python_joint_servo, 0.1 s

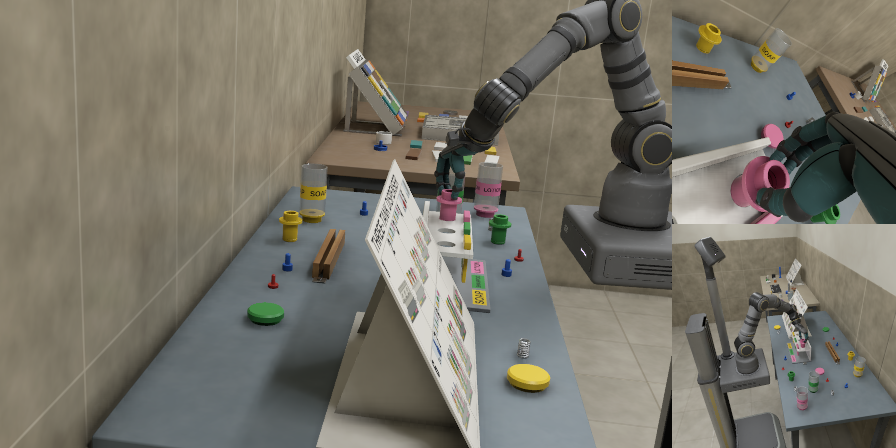R joints -9 19 25 107 -48 72 122, 444 108 155, 0 -2 -100, 42 -91 1, 23, tips 13 20 104, 20 56 105, 4 56 105. Torso joints 530. Base. Camera 610 1642 539, 3 -96 -29, -100 -5 6
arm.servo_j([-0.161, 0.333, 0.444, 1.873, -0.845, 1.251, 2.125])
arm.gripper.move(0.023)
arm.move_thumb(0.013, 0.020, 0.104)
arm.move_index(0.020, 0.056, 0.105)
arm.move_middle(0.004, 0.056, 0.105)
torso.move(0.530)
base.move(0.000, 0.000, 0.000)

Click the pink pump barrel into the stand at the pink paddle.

arm.servo_j([-0.165, 0.348, 0.440, 1.884, -0.855, 1.236, 2.146])
arm.gripper.move(0.008)
arm.move_thumb(0.013, 0.039, 0.098)
arm.move_index(0.019, 0.048, 0.103)
arm.move_middle(0.004, 0.045, 0.102)
